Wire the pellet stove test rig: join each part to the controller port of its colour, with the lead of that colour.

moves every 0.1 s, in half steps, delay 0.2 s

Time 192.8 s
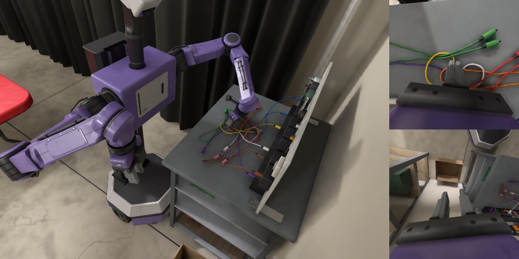C546 R475655343515599497519500598027e396645345 L568719471477594526576500565002e562639534

L454422555508500506500
L454410558508500506500e467478558
L457404558509500507500e465478557
L463398557509500507500e464478553
L465396557509500507500e463474544
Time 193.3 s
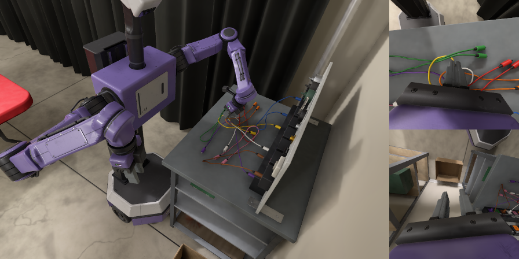C546 R475655343515599497519500598027e396645345 L561707479475593528575500566002e557635545

L471394556511502509500e462470542
L474394553509502507500e462468536
L478402547509502507500
L483414540508500506500
L488436531
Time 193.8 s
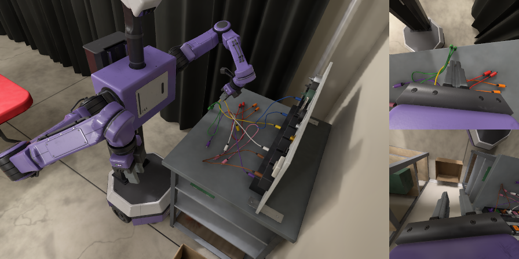C546 R475655343515599497519500598027e395645345 L556689489472590533576500565002e551631552

L491456521505500504500
L496474512
L498484506
hold
L499496502
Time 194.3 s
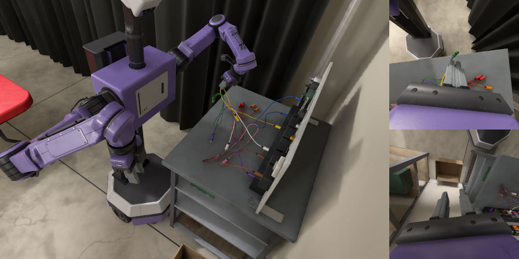C546 R475655343515599497519500598027e395645345 L553677494469588536576500565002e546626555

hold
hold
hold
hold
hold
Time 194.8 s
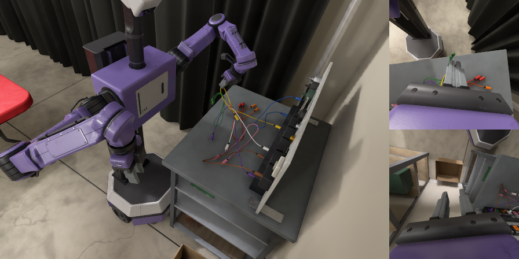C546 R475655343515599497519500598027e395645345 L553676495469588536576500565002e545625555

hold
hold
hold
hold
hold
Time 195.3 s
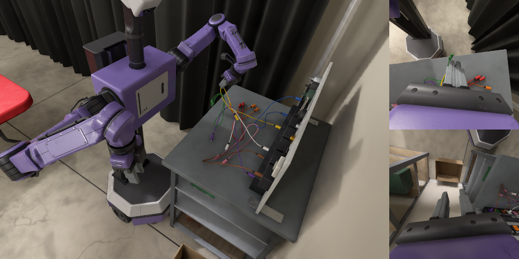C546 R475655343515599497519500598027e395645345 L553676495469588536576500565002e545625555

hold
hold
hold
hold
hold
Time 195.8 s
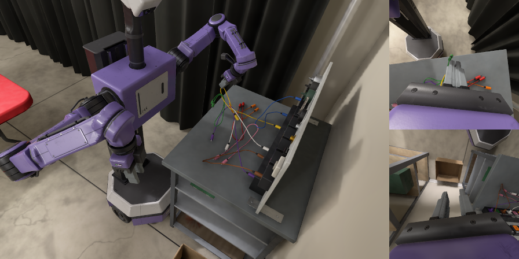C546 R475655343515599497519500598027e395645345 L553676495469588536576500565002e545625555

hold
hold
hold
hold
hold
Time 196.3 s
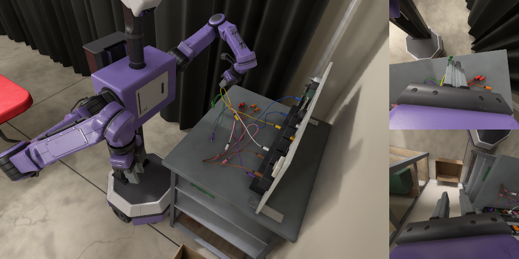C546 R475655343515599497519500598027e395645345 L553676495469588536576500565002e545625555

hold
hold
hold
hold
hold
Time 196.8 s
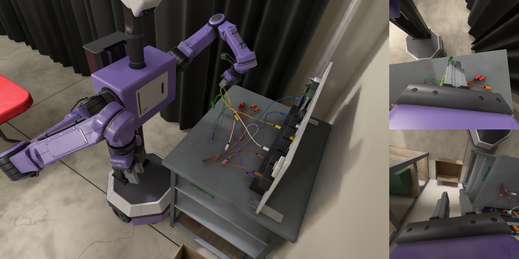C546 R475655343515599497519500598027e395645345 L553676495469588536576500565002e545625555

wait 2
R515506522501490498500
R533514546502480497500
R557526580504464495500
R575534605506452492500
R589542623507442491500
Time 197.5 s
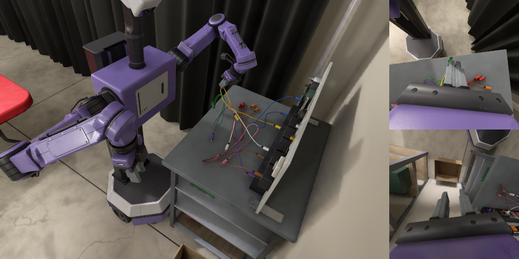C546 R477656345516599498516500599027e396645345 L553676495469588536576500565002e545625555

R597546632510438490503
R600548638510436490500e583470482
R601548640510436490505e600474482
R599550642509436489500
R598552641509436489500
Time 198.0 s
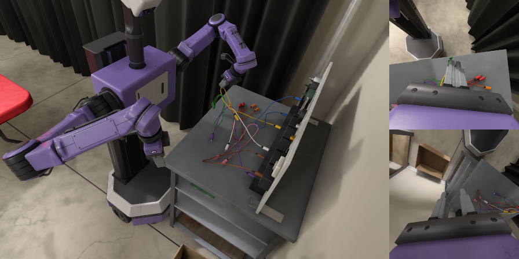C546 R493664367519598508481495598030e406639342 L553676495469588536576500565002e545625555

R595552641507438491500
R595554641506440489500e640494506
R592556641506444489500e648508515
R592558641505446491500e651516525
R589560642505448491500e650520536
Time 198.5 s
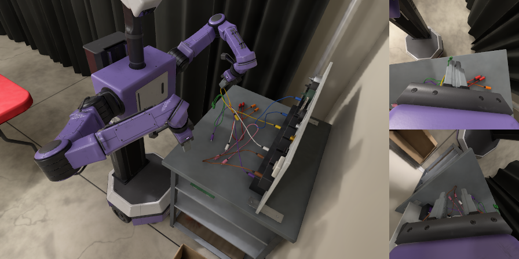C546 R511673393518596520443493582035e430635341 L553676495469588536576500565002e545625555

R588562641505450491500e650528549
R586566639503452490500e644536560
R583568637502454491500e640542572
R580574632502456491500e627550577
R573576624502460491500e614552582
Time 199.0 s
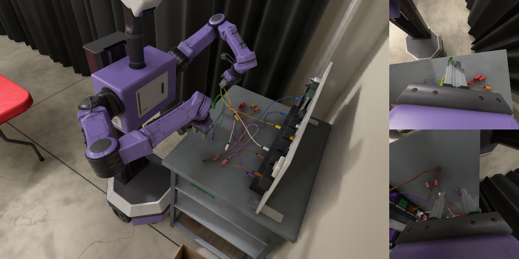C546 R529685419514595528419495558035e458638347 L553676495469588536576500565002e545625555

R559576603502468491500e588556569
R545568579501476493500
R530554549501484496500
R516540528
R509526512
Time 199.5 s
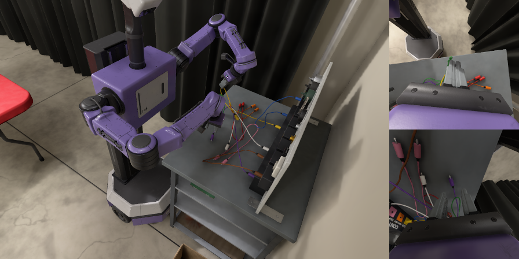C546 R542699441511594532407499536035e479648361 L553676495469588536576500565002e545625555

R503516505
hold
hold
hold
hold
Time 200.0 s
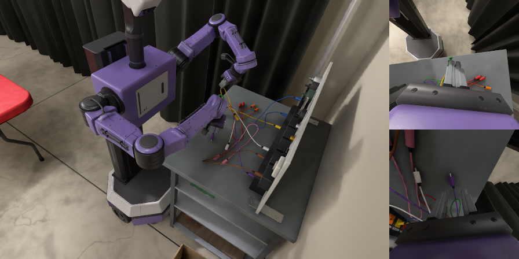C546 R544704444510594533405499532035e482651364 L553676495469588536576500565002e545625555

hold
hold
R498498499
hold
hold
R498500499
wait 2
R500522500
R503544500
R504566501e504536501
R504572501e502542501
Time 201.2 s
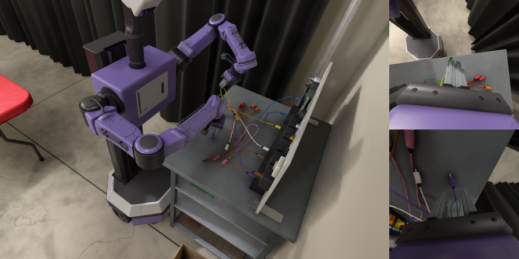C546 R544705444511594533405499532035e482651364 L553676495469588536576500565002e545625555

R503564500e503542505
R500550500
R500534500
R499522502
hold
